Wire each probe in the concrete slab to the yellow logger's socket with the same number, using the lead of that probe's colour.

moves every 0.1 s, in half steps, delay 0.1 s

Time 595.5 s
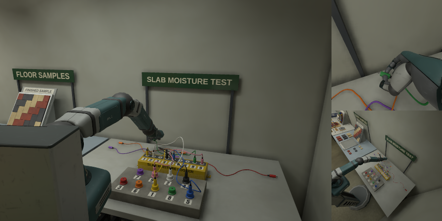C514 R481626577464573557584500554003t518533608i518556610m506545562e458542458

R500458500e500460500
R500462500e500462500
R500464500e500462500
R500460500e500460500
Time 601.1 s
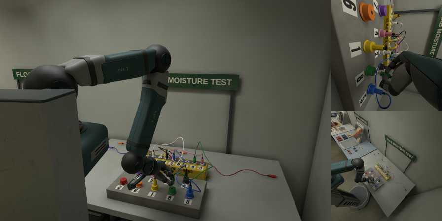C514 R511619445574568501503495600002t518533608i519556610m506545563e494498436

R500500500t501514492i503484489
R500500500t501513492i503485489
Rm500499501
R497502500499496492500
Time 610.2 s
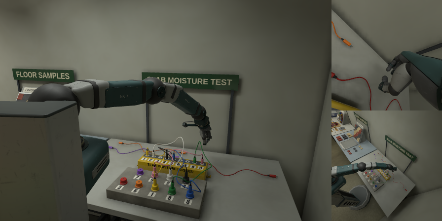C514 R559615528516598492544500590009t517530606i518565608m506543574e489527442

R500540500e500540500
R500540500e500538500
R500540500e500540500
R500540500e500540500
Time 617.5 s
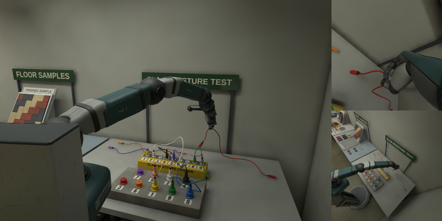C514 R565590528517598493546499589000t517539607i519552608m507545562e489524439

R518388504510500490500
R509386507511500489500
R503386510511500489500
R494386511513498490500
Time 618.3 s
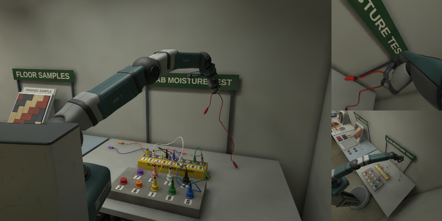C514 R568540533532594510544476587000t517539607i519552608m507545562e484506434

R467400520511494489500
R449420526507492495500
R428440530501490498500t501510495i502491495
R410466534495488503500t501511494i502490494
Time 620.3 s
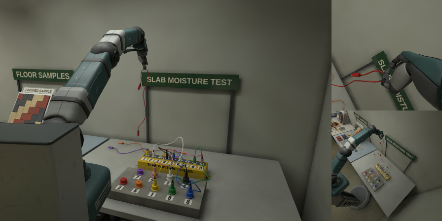C514 R469515566522595520494481598000t517539607i519552608m507545562e447495444

R385522504492484501500t501509495
R388530494488484503500t501510494i502491494
R389534486486484502500t502512493i503489493
R390536482484484500500t502513492i503488492
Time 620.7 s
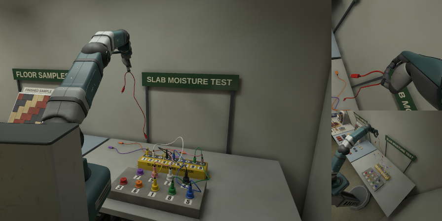C514 R445520567519597518482486597000t517539607i519552608m507545562e439495445

R397534483484486500500t502515491i503487491
R435522489489490501500t502516490i503486490
R477508497t502514491i503487491
Rt502513492i503488492
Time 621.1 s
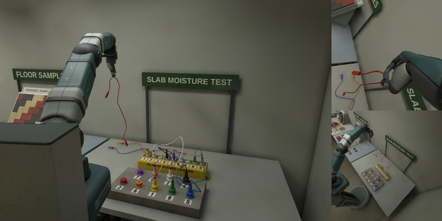C514 R425526564517598510472495596000t517539607i519552609m507545562e432496446

Rt501508495i501492495
hold
R493502499i501493495
R461514492496494499500
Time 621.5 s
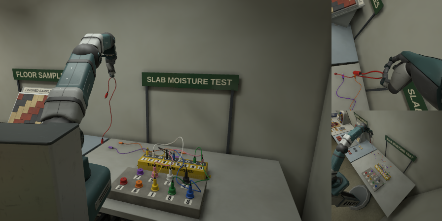C514 R425527564517598509472496596000t520539608i524551609m507545562e432497446

R421530484493488499500i496495496
R403542478493486499500
R411546471497486500500i496494496
R443550463500490500500i498493495
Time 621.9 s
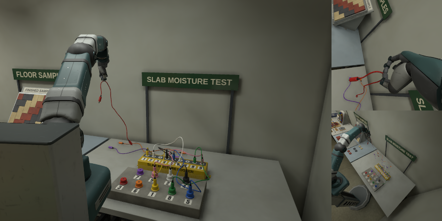C514 R411532561517598507465500594000t519539607i523551609m507545562e427495444

R479556453t500510494i500492494
R516564444502502501500t501509495
R545568439502508501500t501508495i501493495
R562570437499510502500
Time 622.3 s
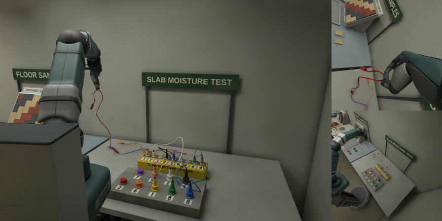C514 R405545551516598508462499592000t517539607i519552608m507545562e426485435

R569570437497510500500t502510494i502491494
R569570437500512500500t502509495i502492495
R571568436500512500500t501508495
R569570435500512500500
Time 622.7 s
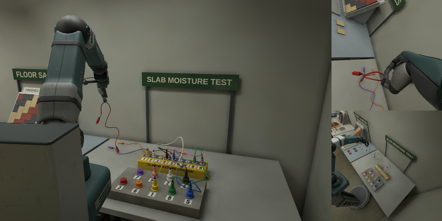C514 R419560538516598507469498595000t517539607i519552608m507545562e431476425

R562574434500510500500
R547578430498508499500
R532580426498506499500
R515582423
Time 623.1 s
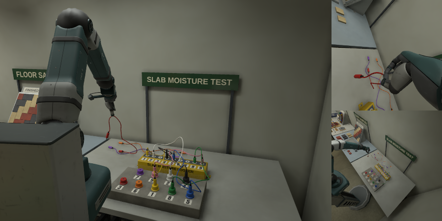C514 R432576524517598506476498597000t517539607i519552608m507545562e434473420

R502584423500500500500
R488586425500498500500
R478586427500496500500
R465584432500492500500
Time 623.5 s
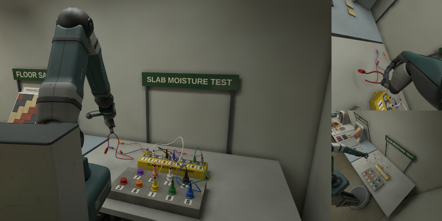C514 R433594507517598507477497597000t517539607i519552608m507545562e435473421

R451582436500488500500
R441582446499486502500
R438584456499486502500
R451590475500488500500
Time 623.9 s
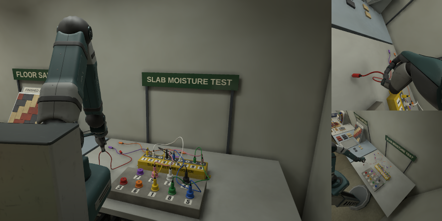C514 R424612493516598508469497595000t517539607i519552608m507545562e430479428

R470596489500492500500
R491594505500498500500
R505584517502502501500t502510494i502491494
R510570516502504501500t502511493i502490493
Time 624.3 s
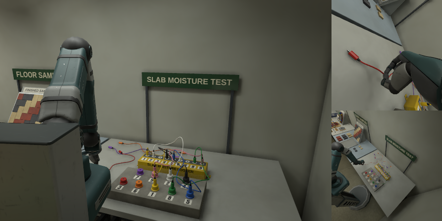C514 R417632491516598509464497593000t517539607i519552608m507545562e425494443

R510554513t502512493
R507530508500502500500t501505497i501497497m500500502
R503510502t499488503i498514503m500499506
Rt498478505i496528505m500497509
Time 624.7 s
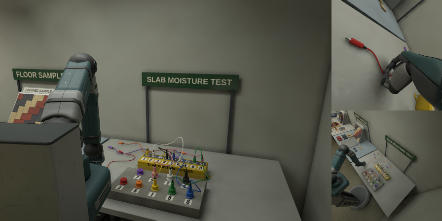C514 R419644493516598509466497594000t518539607i520552608m507545563e426505450

Rt496474505i495529505m500500508
Ri497521502m500500506
Rt497485501i498513500m500501504
Rt498488500i499508499
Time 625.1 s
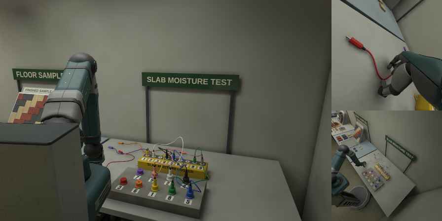C514 R419643494515598509466497594028t514518611i515579613m507544572e426504450

Rt499489500i500501500
R501496498i501497500
R500488497t503495500
R502484494t502500501
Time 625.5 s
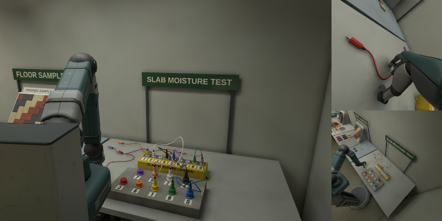C514 R419643493516598509466497594042t513507611i515584613m507544574e426504450

R504486488t502505501i500499500
R506492482t501506501
R506492482500502500500
R505486487
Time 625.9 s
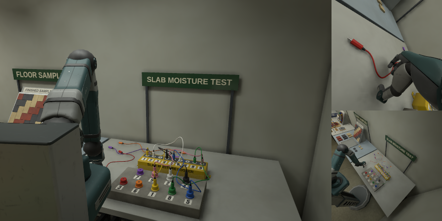C514 R420640491516598509466497594038t515510612i515582613m507544574e426501448

R502476494
R501464498
R500456500
R502454501
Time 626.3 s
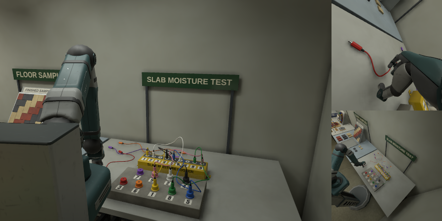C514 R420635489516598509467497594036t515512612i515582613m507544574e427497445

R500456500
R500472500
R500490500
hold
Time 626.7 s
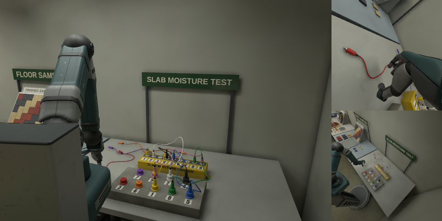C514 R420627489516598509467497594036t515512612i515582613m507544574e428489439

hold
hold
R481490498499496502500t501504495i501495495
R459482494499492502500t502512494i502488495
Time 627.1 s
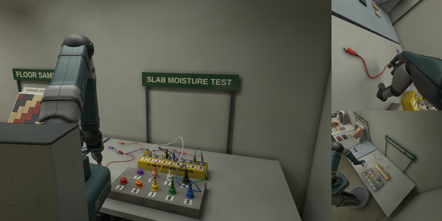C514 R420627489516598509467497594036t515512612i515582613m507544574e428489439

R436496488496488502500i501489496
R420516485495486503500t500505499i500500499
R419526487495484503500t500503499i500497499m500500499
R426528488498486503500t499500500i500497500m500499500
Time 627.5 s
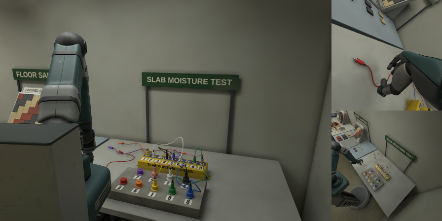C514 R406627487513599507458499591022t517522607i516573608m507544574e419490438

R446526488498490503500t500501500
R463524492i500499500
R481514495499498502500t501506498i501494498m500500498
Rt501502500i500500499m500501500
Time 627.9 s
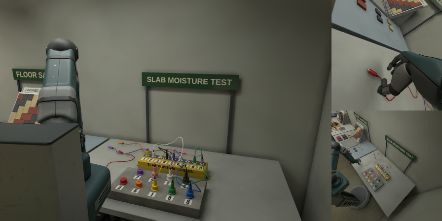C514 R397632485511599506453500588018t516523607i517569608m507543574e414493440

R498500499t501503499i501496499m500500499
Rt500498501i499503501m500500501
hold
hold
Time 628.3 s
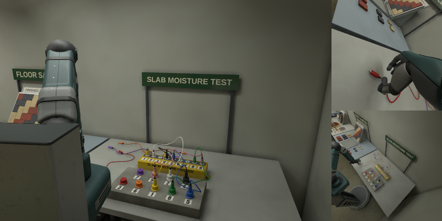C514 R396633485511599506452500588014t517526606i518566607m507543574e413494440

R492518497500498500500i500501500
R486534492500496500500
R487540495500496500500
R492534497
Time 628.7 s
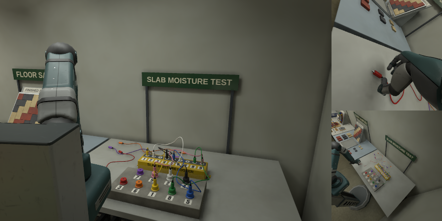C514 R394636484511599506451500587017t517525607i517569607m507543574e411497442

R497526498500498500500
R498518499t501505500i501495500
R498510499
hold
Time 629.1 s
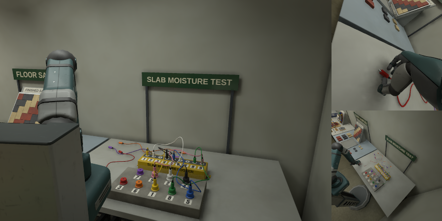C514 R393642483511599506450500586016t517525607i517568607m507543574e409502445

Ri500495501
R500500500t500501500
Rt500502500i500495500
Rt500503500i501494500
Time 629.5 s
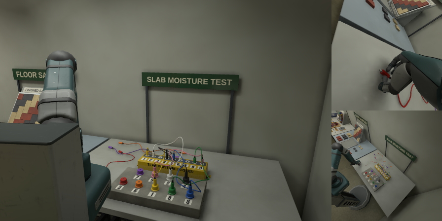C514 R393643483511599506450500586008t518530607i518562608m507543574e409503445

Rt500504500i501494500
Rt500504500i501495500
Ri501494500
Rt500500499i500497498
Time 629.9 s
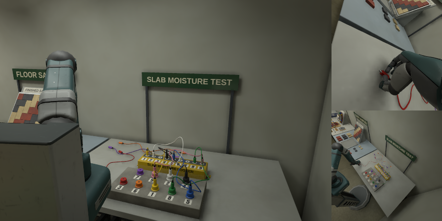C514 R393643483511599506450500586003t518533607i519557609m507543574e409503445

Rt500502498i500497497m500500497
R501502498499502502500
R502500501494516511500t500505498i501495498m500500497
R503500500491532521500t500504498m500500497
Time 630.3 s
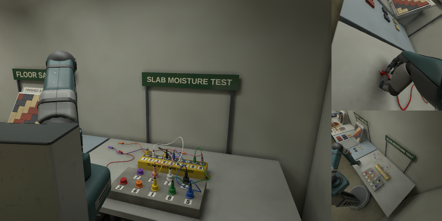C514 R393643483511599506450500587003t518532607i518557608m507543572e409503445

R503500500489544530500
R504502498490550533500m500500497
R506504499493550535500
R506504499496550538500m500500497
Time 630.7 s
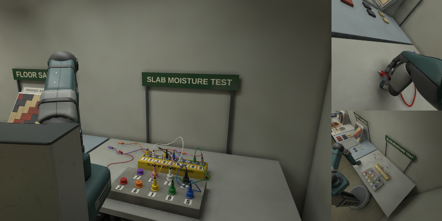C514 R393643483492600498478500598002t517533607i519557609m507544569e411503446

R504504498499548540500
R502504497504546541500
R502506497508544545500
R504506498513542545500
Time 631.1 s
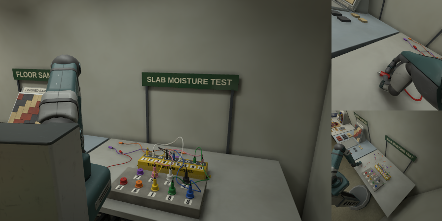C514 R392643483464593505514500599002t517533607i519557609m507544566e411507448

R502506497515536545500
R502504497518532545500
R501504498518526542500
R501504498517518534500
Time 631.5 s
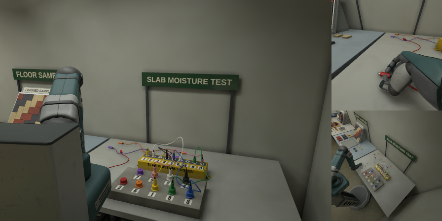C514 R392643483439575527540500592002t518533607i519557609m507543566e411518453

R501502498512510520500
hold
hold
R500502500500500500500
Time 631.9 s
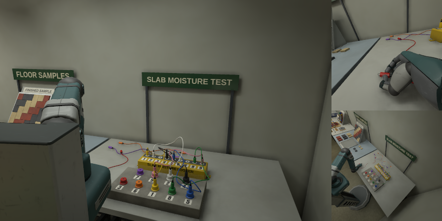C514 R391643483431561538548500588002t518533607i519557609m507544566e410527456

hold
hold
Rt500506497i501492496m500501501
Rt501514492i503485490
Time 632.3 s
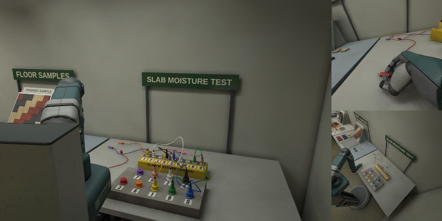C514 R391643483431561538548500588002t518533607i519557609m507543566e410527456

Rt502522486i505478483m500501500
Rt503526482i506474479m500500499
Rm500500498
Rt503527481m500500497
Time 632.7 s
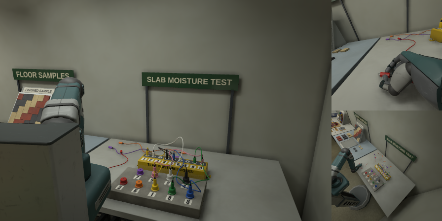C514 R392643483431561538548500588002t518533607i519557610m507544566e410527456

Ri506474478
Rm500501498
R499500502
R499494502e500494500
